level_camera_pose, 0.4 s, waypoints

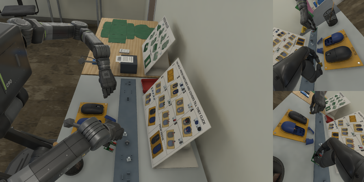R -64 615 401, 0 100 0, 36 0 93, 2, tips 16 35 124, 16 57 125, 7 45 63, -10 43 56, -22 41 51. L -114 627 677, 2 100 -6, -36 6 93, 0, tips 17 -37 106, 20 -55 108, 6 -45 63, -10 -42 56, -22 -42 51. Base. Camera 1493, 5 65 76, 100 -7 0
R484654350500600500536500593002t500500500i500500500m500500500r500500500l500500500 L472657419502600494464506593000t500500500i500500500m500500500r500500500l500500500 B500500500

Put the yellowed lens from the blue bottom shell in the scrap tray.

R484654350500600500536500593000t500507498i501491497 L482653441503600495443506582000t501495497i500505497r499499500
